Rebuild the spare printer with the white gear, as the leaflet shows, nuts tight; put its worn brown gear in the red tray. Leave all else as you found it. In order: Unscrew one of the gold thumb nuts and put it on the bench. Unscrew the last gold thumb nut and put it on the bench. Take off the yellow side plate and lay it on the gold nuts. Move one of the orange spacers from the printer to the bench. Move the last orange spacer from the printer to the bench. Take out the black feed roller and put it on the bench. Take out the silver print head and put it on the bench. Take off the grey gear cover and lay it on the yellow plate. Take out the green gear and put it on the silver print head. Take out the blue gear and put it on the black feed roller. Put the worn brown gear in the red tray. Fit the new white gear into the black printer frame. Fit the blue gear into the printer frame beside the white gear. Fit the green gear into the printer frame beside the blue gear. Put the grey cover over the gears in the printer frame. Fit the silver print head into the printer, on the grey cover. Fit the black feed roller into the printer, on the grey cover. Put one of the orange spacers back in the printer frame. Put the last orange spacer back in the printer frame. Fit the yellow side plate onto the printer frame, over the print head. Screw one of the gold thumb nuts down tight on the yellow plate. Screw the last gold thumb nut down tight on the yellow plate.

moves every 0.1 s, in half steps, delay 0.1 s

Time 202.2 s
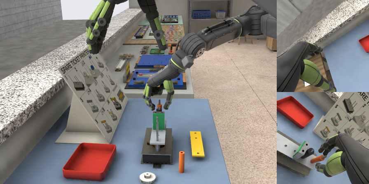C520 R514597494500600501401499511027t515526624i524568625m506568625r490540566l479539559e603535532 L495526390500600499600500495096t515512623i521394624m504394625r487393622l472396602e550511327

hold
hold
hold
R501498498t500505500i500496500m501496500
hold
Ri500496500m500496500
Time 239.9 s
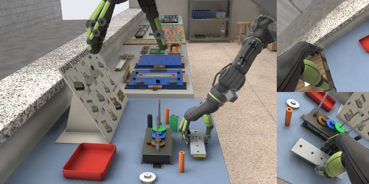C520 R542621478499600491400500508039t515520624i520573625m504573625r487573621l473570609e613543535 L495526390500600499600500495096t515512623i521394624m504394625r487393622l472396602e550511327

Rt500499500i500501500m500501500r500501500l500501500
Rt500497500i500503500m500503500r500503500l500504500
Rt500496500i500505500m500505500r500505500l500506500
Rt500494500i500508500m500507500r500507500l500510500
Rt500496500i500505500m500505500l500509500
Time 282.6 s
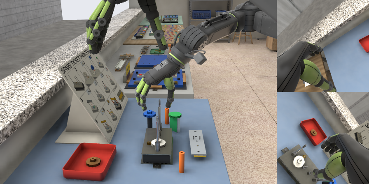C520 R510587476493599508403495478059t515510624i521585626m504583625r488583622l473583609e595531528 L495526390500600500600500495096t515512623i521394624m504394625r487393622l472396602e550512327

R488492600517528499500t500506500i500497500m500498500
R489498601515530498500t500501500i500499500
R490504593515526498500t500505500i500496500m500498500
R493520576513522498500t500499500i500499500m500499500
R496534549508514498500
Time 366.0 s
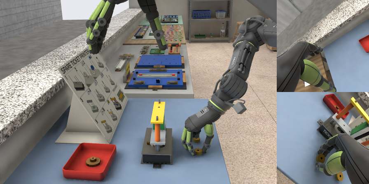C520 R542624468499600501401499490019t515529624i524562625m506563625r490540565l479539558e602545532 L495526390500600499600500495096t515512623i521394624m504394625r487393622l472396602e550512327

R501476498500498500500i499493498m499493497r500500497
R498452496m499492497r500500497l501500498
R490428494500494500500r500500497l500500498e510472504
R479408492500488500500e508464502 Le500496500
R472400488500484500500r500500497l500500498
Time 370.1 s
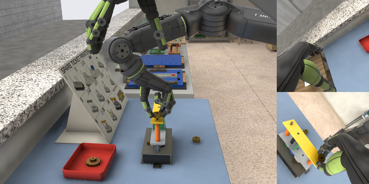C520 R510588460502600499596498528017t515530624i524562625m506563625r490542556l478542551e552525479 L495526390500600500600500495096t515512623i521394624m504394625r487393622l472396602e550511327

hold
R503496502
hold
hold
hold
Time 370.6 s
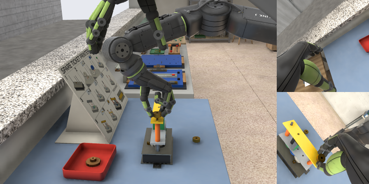C520 R510588460502600499596498528017t515530624i524562625m506563625r490542556l478542551e552524479 L495526390500600500600500495096t515512623i521394624m504394625r487393622l472396602e550511327

R503502499
R503506499
R503506499t502513496i498492497r500501500
hold
hold
R506496499500510500500t502516496i499492498m500492497
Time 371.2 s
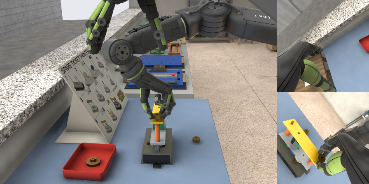C520 R510589460502600499596498528017t515530624i523562625m506563625r490543556l478542551e552525479 L495526390500600500600500495096t515512623i521394624m504394625r487393622l472396602e550511327

R506496499501526503500t502519494i499491497m500491496
R506498499501550503500
R504498498501574503500i498491497e505508522
R504496498500592500500
R504496498500602500500
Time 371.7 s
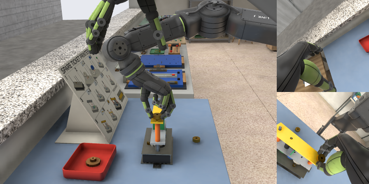C520 R511589460500600499600500492017t515530624i524561625m506563625r490543556l478542551e553526483 L495526390500600500600500495096t515512623i521394624m504394625r487393622l472396602e550511327

R504498498500606500500
R504496498502606501500e549514589
R504496498500608500500
R501496498500608500500e567510586
R501496498500606500500
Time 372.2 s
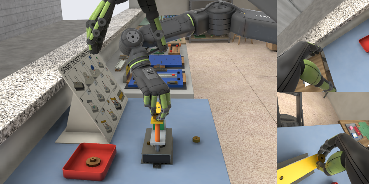C520 R511589460499600500548500412017t515530624i523561625m506563625r490543556l478542551e565529505 L495526390500600500600500495096t515512623i521394624m504394625r487393622l472396602e550511327

R501496498500606500500
R501496498499598502500e558470543
R500496500501588503500
R500496500502578501500
R500496500500564500500
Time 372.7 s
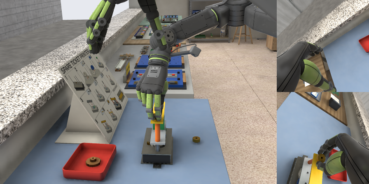C520 R511589460499600500457500410017t515530624i523561625m506563625r490543556l478542551e582524520 L495526390500600499600500495096t515512623i521394624m504394625r487393622l472396602e550511327

R500496500500556500500e507450488
R500496500500554500500
R500496500500552500500e497446475
R502496501500552500500e495470481
R502498501501554498500e493496493
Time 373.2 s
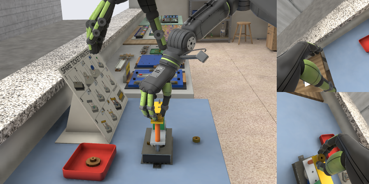C520 R511589460500600500414500450017t515530624i523562625m506563625r490543556l478542551e585509516 L495526390500600500600500495096t515512623i521394624m504394625r487393622l472396602e550511327

R502498501501554498500e490516501
R502496501502560501500e483530501
R502498501502578501500e468544495
R502498501500596500500e449536476
R502496501500604500500
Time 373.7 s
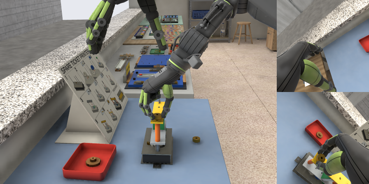C520 R511589460500600500400500501017t516530624i523562625m506563625r490543556l478542551e581515516 L495526390500600500600500495096t515512623i521394624m504394625r487393622l472396602e550511327

R502498501500608500500
R503496502503608499500e434488420
R503496502503608499500
R503498502501608498500e447504423
R505496503500608500500e455506428
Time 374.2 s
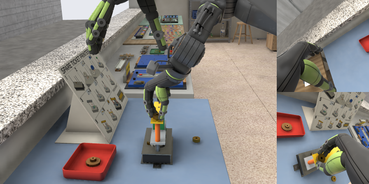C520 R510589460500600500456500590017t516530624i523561625m506563625r490543556l478542551e561516495 L495526390500600500600500495096t515512623i521394624m504394625r487393622l472396602e550511327

R505496503500608500500
R506498501501606498500e469524448
R506498501501606498500e474514447
R506496501500600500500e481508455
R507498500500576500500e490482452
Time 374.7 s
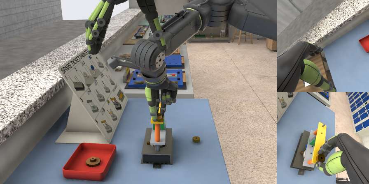C520 R510589460500600499545500589017t516530624i523561625m506563625r490543556l478542551e555519483 L494526390500600500600500495096t515512623i521394624m504394625r487393622l472396602e550511327

R504496500500548500500t500519494m500492497e495462443
R504496500500524500500
R504496500e499494486
hold
hold
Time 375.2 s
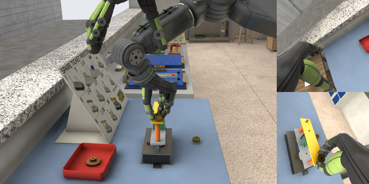C520 R511589460500600500578500563017t516530624i523561625m507563625r490543556l478542551e554514473 L495526390500600500600500495096t515512623i521394624m504394625r487393622l472396602e550511327

R504496500500494500500t500514496i499493498m500494498
R504496500500486500500t500504499i500498499m500498499e500506507
R506498499499470502500t500499500i500501500m500501500
R504498500499448502500t500497500i500503500m500504500
R503498502500420500500t499495500i499506500m500506500
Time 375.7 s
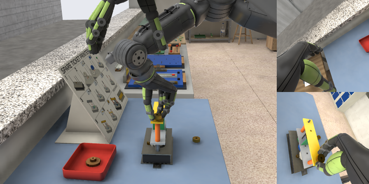C520 R511589460500600500570500571019t517528624i524562625m507563625r490543556l478542551e554513475 L495526390500600500600500495096t515512623i521394624m504394625r487393622l472396602e550511327

R503498502500398500500t498495500i500507500m500506500r500500503l500499501
R502498501500390500500r500499504l501498505e523494559
R500498500500388500500t499499500r500498507l501497505e526510579
R502500501498390499500l501498506e533518588
R500498500499390502500t500501500r500500503l500500503
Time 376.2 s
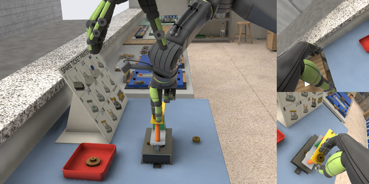C520 R511589460501600500476500597032t515523625i524570625m507570625r490541562l479539555e562510492 L495526390500600500600500495096t515512623i521394624m504394625r487393622l472396602e550511327

R501498498499390502500r500500502l500500503e551520590
R501496498500390500500r500500502
R503498499500390500500
R502498501500392500500
R502498501499404502500r500499501
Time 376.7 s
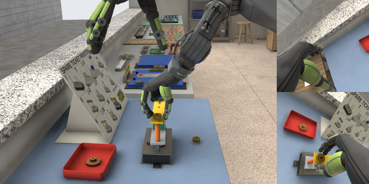C520 R511589460501600501404501527031t515524625i524570625m507570625r490541565l478539559e578516515 L495526390500600500600500495096t515512623i521394624m504394625r487393622l472396602e550511327

R500498500499416502500e543516538
R500498500498422499500
R501496498498428499500
R501496498499434502500e509530515
R501498498499436502500e501552514
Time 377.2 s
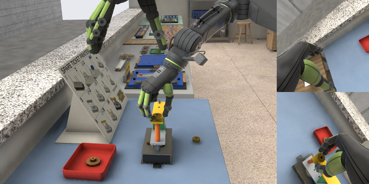C520 R511589460500600501412501453031t515524625i524570625m507570625r490540566l478539559e586522522 L495526390500600500600500495096t515512623i521394624m504394625r487393622l472396602e550511327

R500500500500432500500e492566509
R500498500500426500500e485574502
R504498498500424500500e473570490
R504498498502412501500e455558475
R502498497501398503500
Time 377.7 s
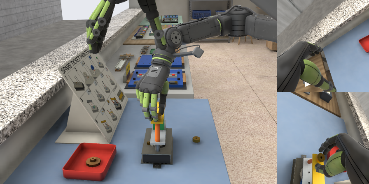C520 R511589460500600500454500411031t515524625i524570625m507570625r490540566l478539559e583536523 L495526391500600499600500495096t515512623i521394624m504394625r487393622l472396602e550511327

R500496496499392502500
R502496497500388500500e422506424
R504498498500388500500e423490415
R502496497502388501500
R501496498503388502500e437488407
